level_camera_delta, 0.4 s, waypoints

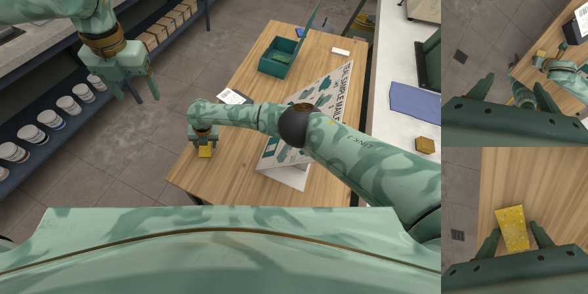R -64 613 335, -1 100 0, 100 1 1, 64. L -209 308 314, 0 100 0, 100 0 0, 83. Base. Head 0 62. Camera 1479, 0 88 47, 100 0 0

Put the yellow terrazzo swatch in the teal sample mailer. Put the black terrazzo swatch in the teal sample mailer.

R536363497502505499500 L500500500 B500500500 E499500
